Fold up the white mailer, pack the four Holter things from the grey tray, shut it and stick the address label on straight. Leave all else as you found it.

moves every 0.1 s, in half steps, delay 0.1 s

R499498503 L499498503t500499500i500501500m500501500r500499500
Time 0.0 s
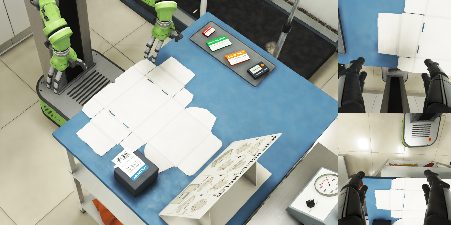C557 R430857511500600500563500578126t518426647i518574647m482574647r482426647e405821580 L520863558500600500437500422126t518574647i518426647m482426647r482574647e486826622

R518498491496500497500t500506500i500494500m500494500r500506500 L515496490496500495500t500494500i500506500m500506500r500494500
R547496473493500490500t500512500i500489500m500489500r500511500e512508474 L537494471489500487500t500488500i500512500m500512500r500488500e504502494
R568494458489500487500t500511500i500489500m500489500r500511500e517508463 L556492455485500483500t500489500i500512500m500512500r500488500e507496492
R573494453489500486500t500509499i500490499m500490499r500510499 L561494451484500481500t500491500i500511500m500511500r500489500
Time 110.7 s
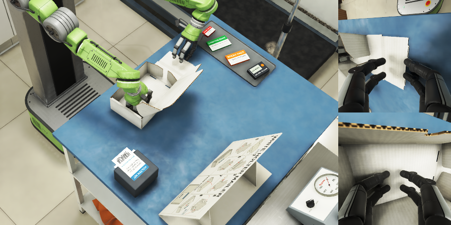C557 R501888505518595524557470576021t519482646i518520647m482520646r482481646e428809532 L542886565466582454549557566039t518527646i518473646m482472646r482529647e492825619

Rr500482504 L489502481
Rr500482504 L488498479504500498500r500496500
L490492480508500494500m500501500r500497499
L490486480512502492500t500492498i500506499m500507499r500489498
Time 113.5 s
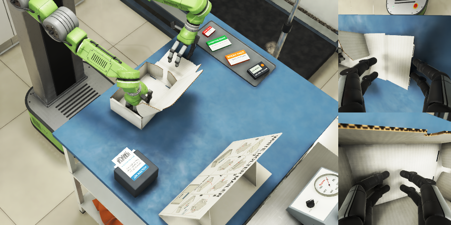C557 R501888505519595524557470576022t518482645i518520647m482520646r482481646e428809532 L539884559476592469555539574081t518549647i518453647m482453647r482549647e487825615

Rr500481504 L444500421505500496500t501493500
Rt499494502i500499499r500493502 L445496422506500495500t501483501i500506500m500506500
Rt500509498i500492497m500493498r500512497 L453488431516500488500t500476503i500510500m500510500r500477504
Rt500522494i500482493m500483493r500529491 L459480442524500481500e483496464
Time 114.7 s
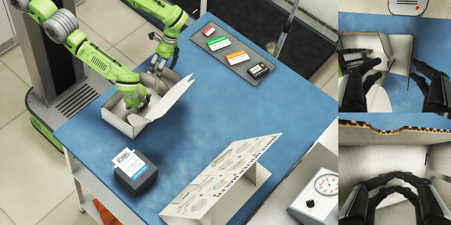C557 R500890505518595525557469576000t518494640i518508643m482509642r482495641e428810532 L520867532485597480558525578063t518543647i518464647m482464647r482544647e480821603

Rt500489505i500506502m500506502r500490504 L489474487477500518500t500492499i500507499m500506499r500492499
R496516506t500489506i500505502m500505502r500490504 L513472518468500525500i500504500r500495500
Rt500488506i500504501m500504501r500489504 L530470539460498528500t500502501i500493501m500493501r500500501
Ri500503501m500503501 L537474549461500530500t500510501i500485501m500486501r500508500
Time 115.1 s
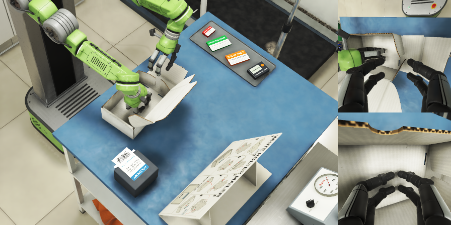C557 R500890505519595525557469576006t518493640i518515645m482515645r482493642e428809532 L518862531473589463553546571048t518535646i518470646m482470646r482537646e481821606

Ri500503501 L548482561465500528500t500513501i500483501m500483501r500511500
Rm500502500r500490504 L559492576466500526500i500489500
Rt500489505r500490504 L563504585469500524500
Ri500501500m500502500 L565514588473500522500
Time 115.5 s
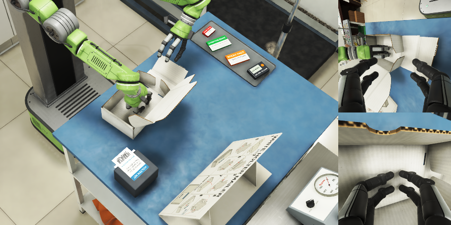C557 R501890505519595525557469576010t518492641i518518646m482517646r482492642e428809532 L528858544458570442542572556078t518547647i518453647m482453647r482547647e486821615

Ri500501500m500501501 L563528585477500518500
L560538578482500513500
Rr500490504 L537528549
L513512518499500503500
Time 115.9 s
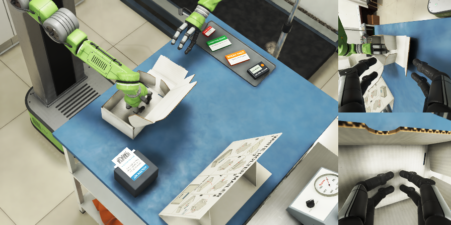C557 R501890505519595525557469576011t518491641i518518646m482519646r482491642e428809532 L540863561450554432532584544079t518548647i518452647m482452647r482548647e496820621

Rr500490504
hold
hold
hold
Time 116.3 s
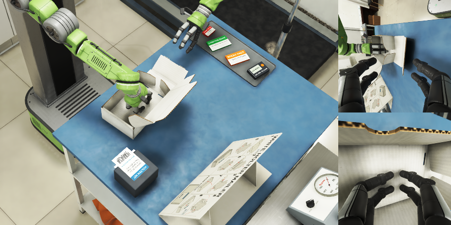C557 R501890505519595525557469576011t518491641i518519646m482519646r482491642e428809532 L541864562450554432532584544079t518548647i518452647m482452647r482548647e498819622

hold
L498500501
hold
hold
hold
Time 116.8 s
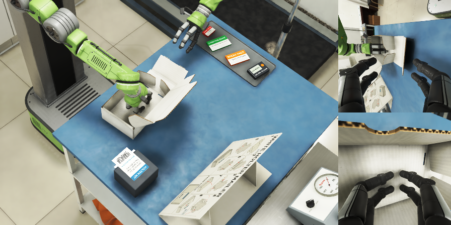C557 R501890505519595525557469576011t518491641i518519646m482519646r482491642e428809532 L541863562450554433532584544079t518548647i518452647m482452647r482548647e498819622

R492500502 L489514483516500488500
R489482496 L480530468532502475500
R479474479 L473536462541502469500
R469472464t500495502 L471536463540500467500
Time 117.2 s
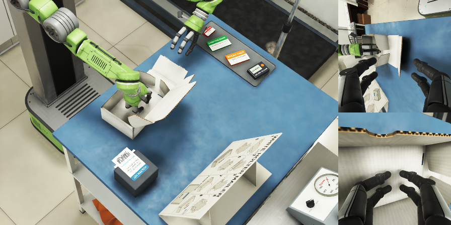C557 R500888505518595525557469576019t518483645i518519646m482519646r482483646e427809532 L539868558456568442541573555079t518548647i518452647m482452647r482548647e494821620

R458482454t500498501i500501500m500501500r500497501 L471538463538500468500
R457494452500498500500 L472542465533500473500
R471512467 L474550466525500479500
R489526487i500501500 L475554468518498487500
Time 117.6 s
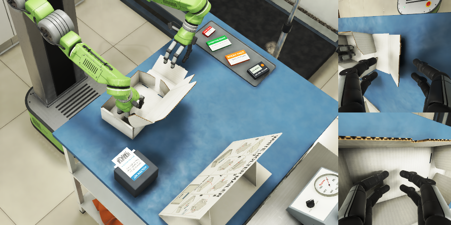C557 R492885495518595526556468576023t518480647i518519646m482519646r482480647e424808530 L534877551472588462553547570079t518548647i518452647m482452647r482548647e486824615

R500536500 L483538479
R501534502 L489514487503500496500
R496532506t500496502 L474504470501500497500
Rt500492503 L454504442505500496500
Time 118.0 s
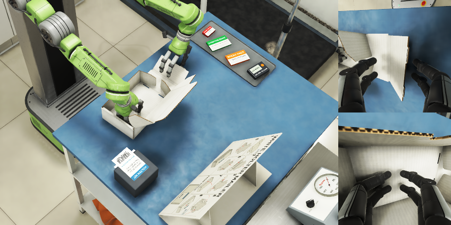C557 R492889493518595525556469577017t519487643i518520646m482520646r482485644e425809528 L531883546476592468555540573079t518548647i518452647m482452647r482548647e484825612

Rt500490504r500492503 L449502431508500494500
Rt500489505r500491504 L457496439512500492500
Rt500487505r500490504 L469484455522500485500
Rt499485506r500488505 L477472467531500476500
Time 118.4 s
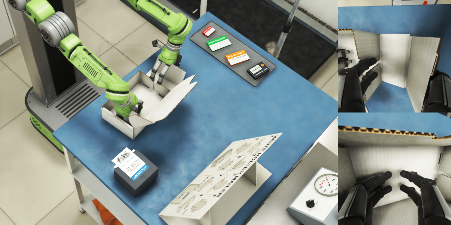C557 R492889493518595524556470577017t519487643i518520646m482520646r482486644e425809527 L522883534481595474556532576081t518549647i518452647m482452647r482549646e481825607

Rt499484506r500487505 L478462468529500477500t501498500r500497501e489484454
Rt499483506r500487505 L477456467521500483500t501496500e492482460
Rt499482506r500486505 L475454463505500497500i500499500r500495501e498484472
Rt499482506r500485505 L475454463489500510500t500495500r500495500
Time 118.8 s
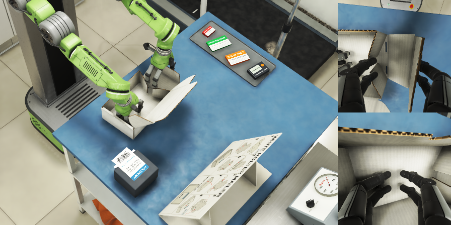C557 R492888494518595524557470577019t519485644i518520646m482520646r482484645e425809527 L518875529495600492559510580082t519551647i518453647m482452647r482551647e479821598

R497530508t499481506r500485505 L475458463479500517500t500495500r500494500
Rt499480506r500484505 L475462461477500518500t500494500
Rt499479506r500483505 L469472455483500515500
Rt499478506 L470480457485500514500r500496500
